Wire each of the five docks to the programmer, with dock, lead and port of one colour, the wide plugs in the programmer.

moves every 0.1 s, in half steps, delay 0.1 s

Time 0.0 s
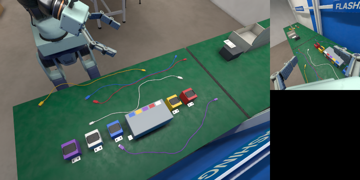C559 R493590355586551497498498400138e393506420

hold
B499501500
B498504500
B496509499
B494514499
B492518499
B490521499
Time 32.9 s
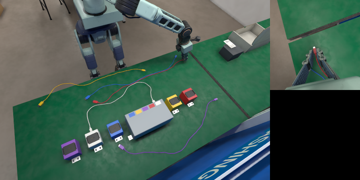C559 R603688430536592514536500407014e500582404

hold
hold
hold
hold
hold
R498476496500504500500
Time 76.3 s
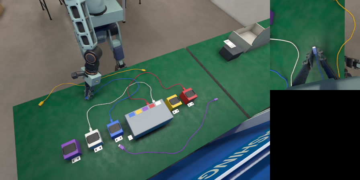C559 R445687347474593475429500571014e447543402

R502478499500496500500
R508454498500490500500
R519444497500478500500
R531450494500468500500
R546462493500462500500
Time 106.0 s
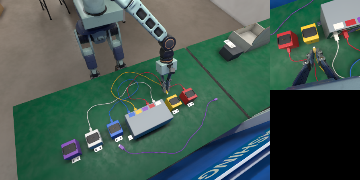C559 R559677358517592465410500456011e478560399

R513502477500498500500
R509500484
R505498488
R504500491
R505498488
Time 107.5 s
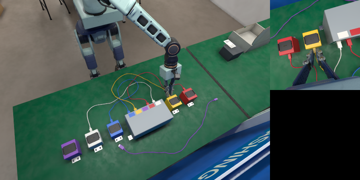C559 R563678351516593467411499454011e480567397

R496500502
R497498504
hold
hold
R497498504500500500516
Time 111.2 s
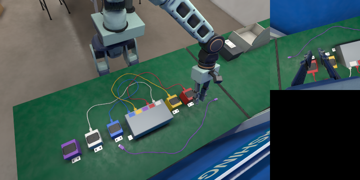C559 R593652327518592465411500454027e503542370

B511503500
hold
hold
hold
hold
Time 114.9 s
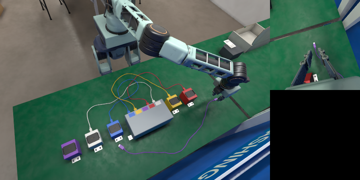C559 R631674346531594515543500410027e525588353

R505502502
R503502501
hold
R500500500
hold
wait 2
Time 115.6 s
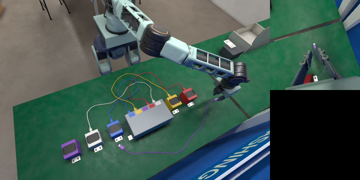C559 R632675347531594515543500410027e526589354

R512518505500502500500
R524536510
R525548512
R515546507
R506538503499502498500
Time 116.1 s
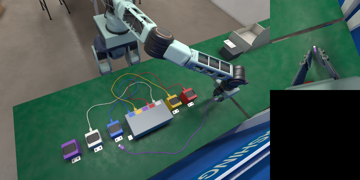C559 R636682349531594515542501409027e530593356

R503526501
R500516500
R500510500
hold
hold
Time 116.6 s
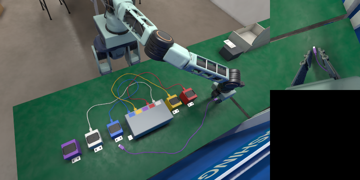C559 R637688349532594514541500409027e531597357

R500502500500500500473
hold
hold
hold
hold
hold
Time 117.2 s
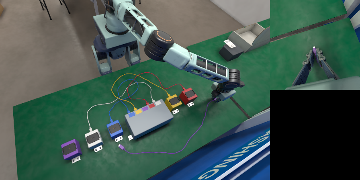C559 R637688349532594514541500409011e531597357

hold
hold
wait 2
R500476500
R499448498498504501500
R488422495498508501500
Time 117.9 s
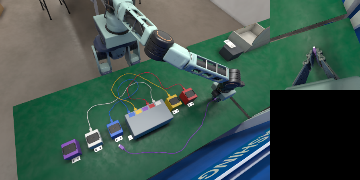C559 R637686349532594514541500409010e531596356

R477410492500512500500
R455416479503516501500
R433426468503516501500
R420444462503514501500
R411454458501516502500
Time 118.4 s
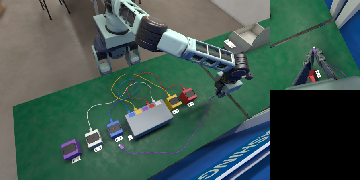C559 R628664344533594510530499405010e519579352

R408460457501516502500
R410460456500516500500
R410460456500516500500e414470497
R411460458501516502500e419474501
R411460458501516502500e422470508
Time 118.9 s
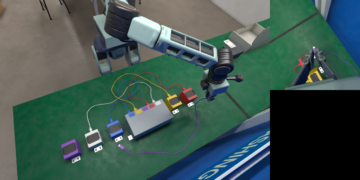C559 R603652332535594504514499401010e494567349

R413460457501514502500e427470512
R410460456501516502500e427472517
R410460456503516501500e429472520
R411460458502516499500e432476521
R413460457500516500500
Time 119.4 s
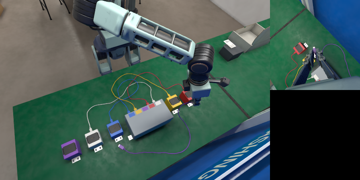C559 R578641319535594499499500400010e473559353

R410460456499516503500
R410460456501516502500
R411462458500516500500
R406464458500516500500
R405468460500516500500
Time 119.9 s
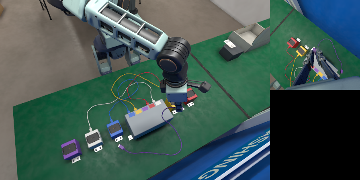C559 R554629307535594494484500401010e456553360

R404472461500516500500
R399478466501516502500
R397484470501516502500
R399488473500516500500
R394490473500516500500
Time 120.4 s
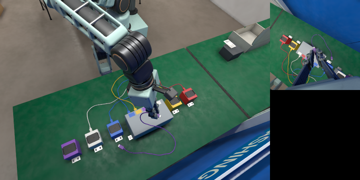C559 R529623297534594490470500405010e442551369

R393492474500516500500
R402492476501516502500
R442496486499510503500
R482500496
hold
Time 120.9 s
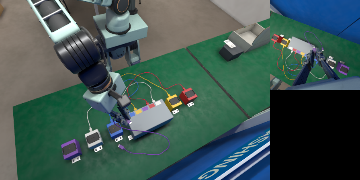C559 R501620290532593485456500410010e432552376

hold
R457496487500506500500
R412492477500514500500
R393490474501516497500
R394492476500516500500
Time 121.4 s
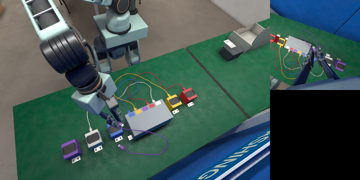C559 R492619287530594483452499412010e430552379

R395492475500516500500
R394494478500518500500
R394504490500518500500
R398514505499516503500
R409530529499516503500
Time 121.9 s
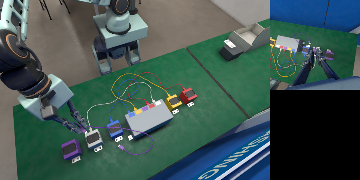C559 R463618281529593478439501421010e423555383

R424544553500516500500
R437554569500516500500e452506579
R450558575500516500500
R458564573500516500500
R457570567502516499500
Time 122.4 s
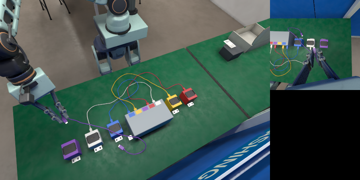C559 R442630295524593473427499432011e411556401

R457582551502516499500
R459590534502516499500
R465596515500516500500
R468600499500516500500
R472602486501516502500
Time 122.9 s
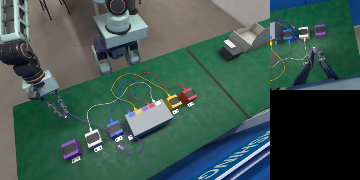C559 R431654307521593470417500444011e405562412

R478596476499516503500
R495574462498514501500
R508550452498510501500
R515526457
R515508469
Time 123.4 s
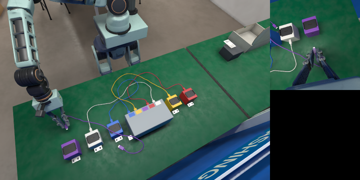C559 R427677299517593468411500455011e405573401

R508500482
R505500488
R502500492
R504498495
hold
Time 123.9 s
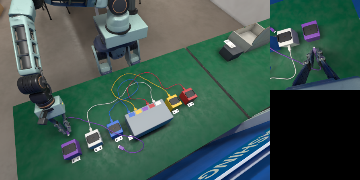C559 R430678294516593468410500455011e406574396

hold
hold
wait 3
R500500487
R500500475
R504500473500502500500
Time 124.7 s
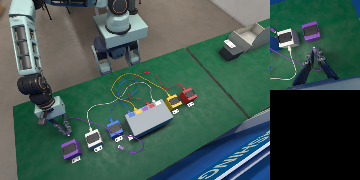C559 R430678293516593468411500455011e407574395

R506500478
R508500482
R506500485
R503500489
R504500491
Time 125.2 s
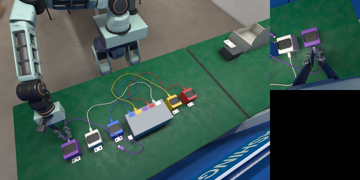C559 R432678287516593468410500456011e409576390

R506500490499500498500
R507500485
R512500480
R514500472
R518500465
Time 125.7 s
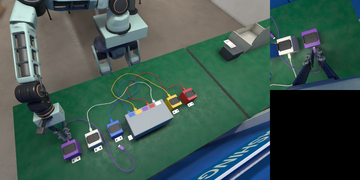C559 R432678286516594469410501456010e410577388

R519502460
R519502460
hold
R513502470
R508502482
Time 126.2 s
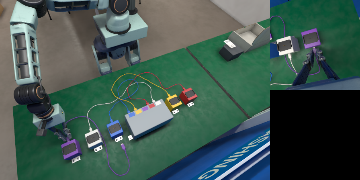C559 R432678286515595472410501456010e411577386

R505502488
R503502494
hold
R505500493
hold
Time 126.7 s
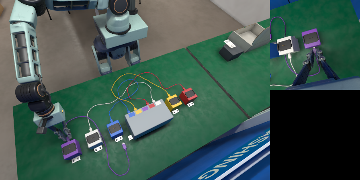C559 R432678286516593468410500456010e409577389

R503500494
hold
hold
hold
hold
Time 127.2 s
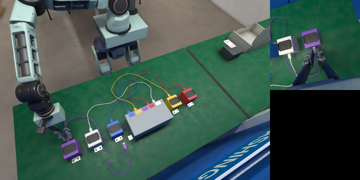C559 R432678286516593468410500456010e409577389

hold
hold
R507500487
R510500481
R513500474
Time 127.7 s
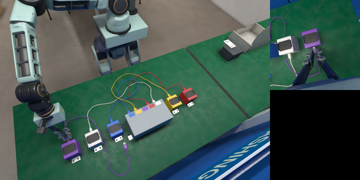C559 R432678286516594468410500456010e410577389

R516500471
R519502464
R522502461
R521502459
hold
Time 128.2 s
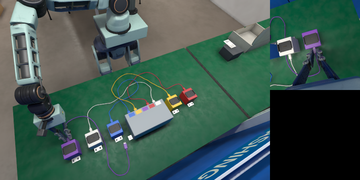C559 R433678285515594470410501456010e411577386

R514500467
hold
R513500466
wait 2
R515500469
R509500479
R503500489e490504515
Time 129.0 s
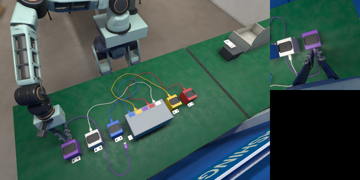C559 R433678285515594471410501456010e411577386

R501500497e488506516
R498500501
R499500503
hold
hold
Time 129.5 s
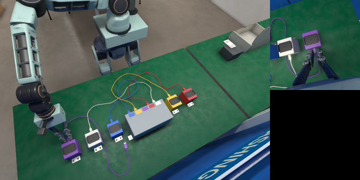C559 R433678285516593467410500456011e409578389

R498500501500500500516
hold
hold
hold
hold
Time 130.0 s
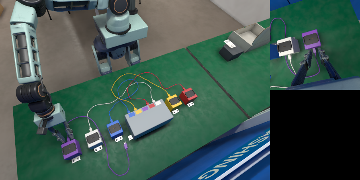C559 R433678285516593467410500456027e409578389

hold
R493482513
R489462526
R483440536
R481428540
R481422540
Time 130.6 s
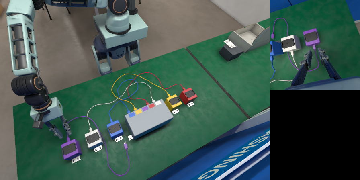C559 R431672289516593467410500456027e407572395

R483424536
R488440527
R492460518
R495480507
hold
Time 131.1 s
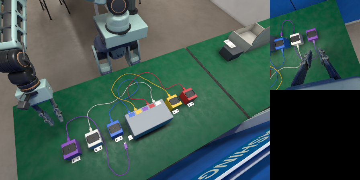C559 R426652299516593467410500456027e407561407

hold
hold
hold
B500496500
B500489500
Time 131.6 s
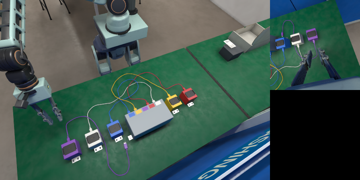C559 R426652299516593467410500456027e407561407

B500481500
B501475500
B501471500
B501469500
R500500500 B501469500
